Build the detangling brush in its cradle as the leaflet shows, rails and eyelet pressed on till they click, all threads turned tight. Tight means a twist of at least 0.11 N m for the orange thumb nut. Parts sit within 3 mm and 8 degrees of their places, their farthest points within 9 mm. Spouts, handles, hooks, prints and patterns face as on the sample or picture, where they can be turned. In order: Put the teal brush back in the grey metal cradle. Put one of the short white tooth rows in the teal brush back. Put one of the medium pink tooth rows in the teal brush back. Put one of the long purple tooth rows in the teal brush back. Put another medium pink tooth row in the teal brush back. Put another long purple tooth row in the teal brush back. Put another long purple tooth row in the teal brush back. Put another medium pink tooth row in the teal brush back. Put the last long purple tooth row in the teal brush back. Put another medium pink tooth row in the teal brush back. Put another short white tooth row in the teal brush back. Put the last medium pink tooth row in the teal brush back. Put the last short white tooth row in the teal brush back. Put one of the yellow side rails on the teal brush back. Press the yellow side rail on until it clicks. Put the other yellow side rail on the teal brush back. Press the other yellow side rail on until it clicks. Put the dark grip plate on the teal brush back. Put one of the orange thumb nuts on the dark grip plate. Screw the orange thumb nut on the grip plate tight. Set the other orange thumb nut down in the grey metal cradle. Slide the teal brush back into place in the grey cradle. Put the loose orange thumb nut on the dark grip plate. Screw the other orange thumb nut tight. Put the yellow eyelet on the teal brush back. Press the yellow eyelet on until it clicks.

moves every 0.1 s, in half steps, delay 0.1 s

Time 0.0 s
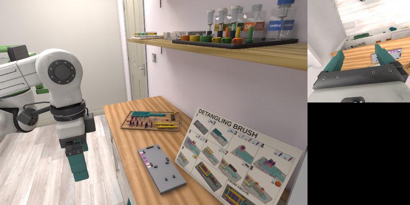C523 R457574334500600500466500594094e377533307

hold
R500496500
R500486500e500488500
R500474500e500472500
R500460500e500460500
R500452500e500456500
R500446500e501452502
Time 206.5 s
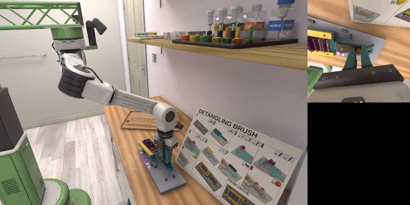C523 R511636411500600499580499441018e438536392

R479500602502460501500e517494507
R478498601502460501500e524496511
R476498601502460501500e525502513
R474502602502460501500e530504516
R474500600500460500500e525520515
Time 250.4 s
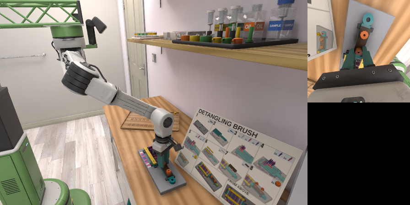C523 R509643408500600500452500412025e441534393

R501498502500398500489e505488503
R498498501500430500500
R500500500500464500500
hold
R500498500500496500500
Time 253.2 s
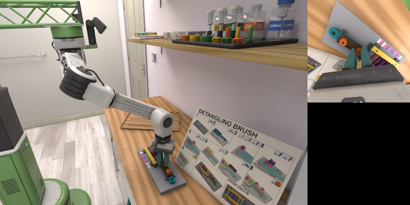C523 R509643408500600500416500553018e437539392

R498500501500610500500
R498500501502610499500e491520498
R500498500500608500500
R500498500500608500500
R501500502502610499500e489520499
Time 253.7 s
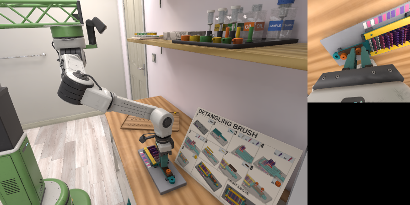C523 R509643408500600500488500599018e435543392

R500500500500610500500
R500498500500610500500
R500498500500610500500e490520501
R498498501500610500500
R500498500500608500500
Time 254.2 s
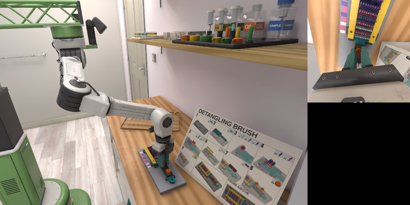C523 R509643408500600500582500557018e432550392

R498500501500608500500e489526503
R500500500500610500500
R500500500500610500500e487526504
R500500500500610500500
R500498500500602500510e489526505
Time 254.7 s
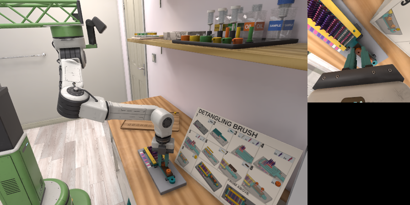C523 R509643408500600500593500463018e429558393

R500498500500566500506
R500498500
R500498500500504500500
R498500501500492500500
R498500501500456500500
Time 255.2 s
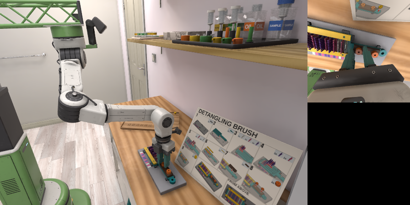C523 R509643408500600500572500431024e428560393

R501500502500416500500e508474493
R501498502500394500500
R500498500500388500500e513466494
R500498500500388500500
R500500500500388500500e513470496
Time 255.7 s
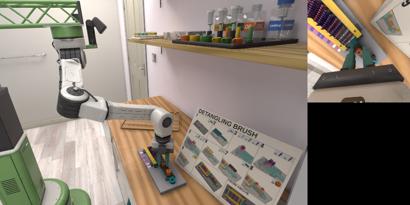C523 R509643408500600500600500503024e431553392

R500500500500390500500
R500498500500390500500e514472498
R500498500500390500500
R500500500500388500500
R498500501501388502500e513476500
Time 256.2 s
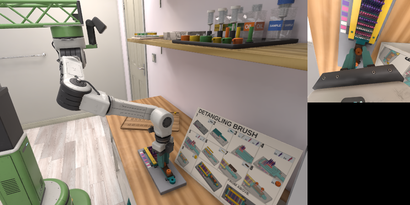C523 R509643408501600500551500586024e433547391

R498500501501388502500
R500498500500390500500e515476502
R500500500500390500500
R502498499499388498500
R498500501500388500500e513482502
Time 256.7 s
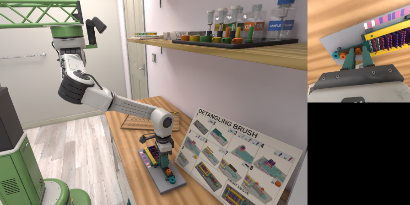C523 R510643408500600500455500590024e436541392

R498498501500390500500
R500498500500390500500
R500500500500388500500e514484504
R500500500500388500500
R500498500500388500500
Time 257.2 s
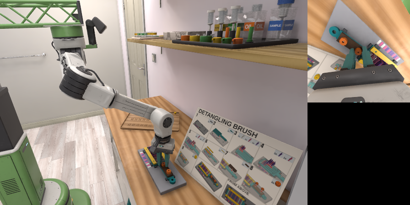C523 R509643408500600500402500521024e438538392

R500500500500390500500e507490502
R500498500500390500500
R500498500500388500500e509486503
R500498500500388500500
R500500500500396500476e512488505
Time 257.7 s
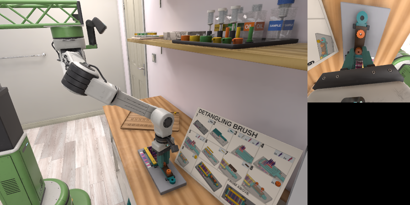C523 R509643408500600500437500422024e441534393

R498500501500428500500
R500498500500464500500
R500500500500488500500
R500500500
hold
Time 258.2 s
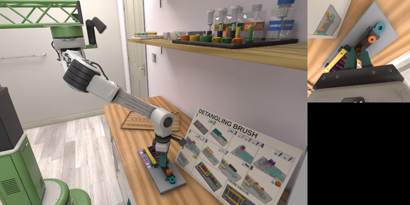C523 R509643408500600500477500403018e442533394

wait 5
R500502500
hold
hold
R500502500500544500500
R500502500500590500500e498510499
R500502500500612500500
R500502500500614500500
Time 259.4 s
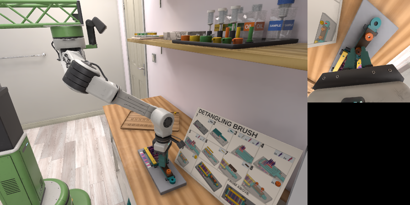C523 R509643408499600500441500419018e441534393

R500502500499614498500e491512497
R500502500499614498500
R500502500500614500500
R499504498500612500500e493516498
R498504499500612500500
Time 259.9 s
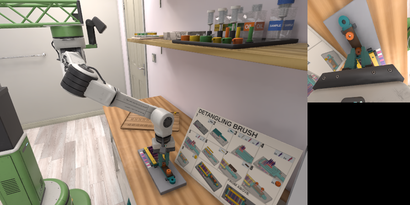C523 R510643408500600500400500508018e439538392

R498504499500614500500
R498504499500614500500e489518497
R498504501500614500500
R498504501500614500500e487518498
R498504501500614500500
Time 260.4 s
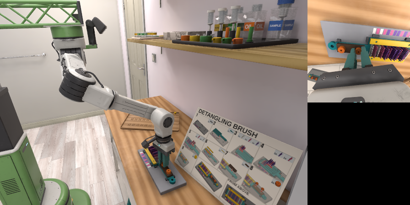C523 R510643408500600500454500589018e436542392

R498504501500612500500e487524500
R498504501500612500500
R498504501500614500500e492520500
R498504501500614500500
R498504501500614500500
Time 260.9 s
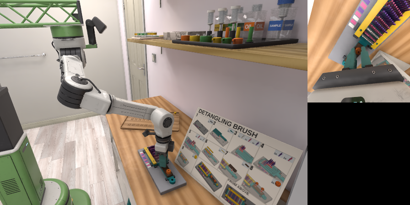C523 R510643408500600500551500586018e433547392

R499504502500614500500e486528502
R499504502500614500500
R499504502502614499500e489530503
R499504502502614499500
R500504500500608500500e489530505
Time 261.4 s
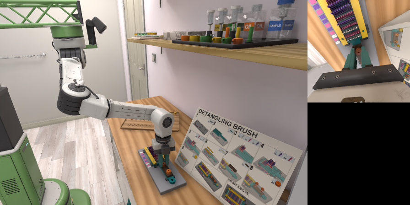C523 R509643408500600500600500503019e430555392

R500504500500570500500
R500504500500528500500
hold
hold
hold
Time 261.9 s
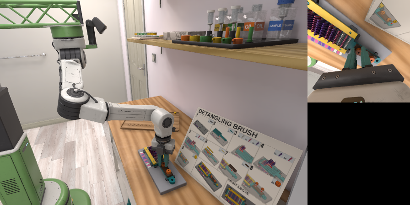C523 R509643408500600500593500463018e429557393

R500504500500502500510
R500504500500502500509
hold
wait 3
R500492500
R499478498
